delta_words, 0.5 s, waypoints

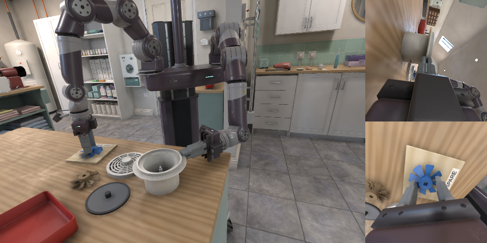R -396 335 646, 0 100 0, -21 0 98, 47. L -14 302 493, -87 2 -49, -2 -100 -1, 4. Base. Camera 374, -3 36 93, 100 7 0

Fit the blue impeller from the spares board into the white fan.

R down 4 near 1 close 40 L down 1 tipaway 1 close 3 B500500500
